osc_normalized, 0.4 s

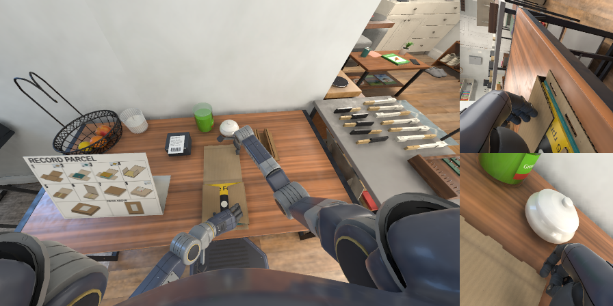R 611 -92 13, -10 0 -100, 100 -1 -10, 28, tips 17 18 107, 16 77 108, 6 43 74, -10 40 66, -22 39 59. L 260 -6 29, 62 -4 -78, -1 100 -6, 82, tips 12 1 126, 19 -95 126, 4 -95 125, -12 -99 121, -28 -98 105. Base. Camera 104 -7 711, 57 -5 -82, -9 -100 0

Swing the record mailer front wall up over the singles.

[-0.082, -0.001, 0.358, 0.000, 0.000, 0.000, 0.50, 0.000, 0.000, 0.000, 0.000, -0.001, -0.007, 0.000, 0.000, 0.000, 0.000, 0.000, 0.000, 0.000, 0.000, 0.000, 0.000, 0.000, 0.000, 0.000, 0.000, 0.000, -0.38, 0.000, -0.001, 0.000, 0.000, 0.000, 0.004, 0.000, 0.008, 0.000, 0.000, 0.000, 0.000, 0.000, 0.000, 0.000, 0.000, 0.000, 0.000]
